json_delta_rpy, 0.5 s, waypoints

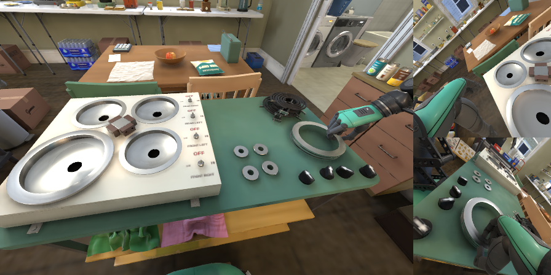R 470 -556 815, 0 -1 -100, 22 98 -1, 9, tips 17 28 107, 18 62 109, 6 43 74, -10 41 66, -22 39 60. L 517 380 1024, 0 0 -100, -100 0 0, 96, tips 15 12 123, 21 -106 124, 4 -106 125, -13 -107 122, -28 -104 102. Base. Head -10 33. Camera 191 -15 1196, 67 -14 -73, -17 -98 4

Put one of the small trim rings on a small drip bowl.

{"right": {"position": {"x": 0.0, "y": 0.0, "z": 4.0}, "grip": 0.00, "thumb": {"thumb_x": 0.9, "thumb_y": 12.5, "thumb_z": -5.7}, "index": {"index_x": 2.1, "index_y": -11.9, "index_z": -6.6}, "middle": {"middle_x": 0.1, "middle_y": 0.1, "middle_z": -5.4}, "ring": {"ring_x": 0.0, "ring_y": 0.0, "ring_z": -5.3}, "little": {"little_x": 1.5, "little_y": 1.0, "little_z": -5.4}}, "left": {"position": {"x": -0.7, "y": 0.6, "z": -0.6}, "rotation": {"roll": 0.0, "pitch": -0.2, "yaw": 0.0}}, "base": {"forward": 0.3, "left": 0.2, "turn_left": 0.0}, "head": {"pan": 0.4, "tilt": -0.7}}
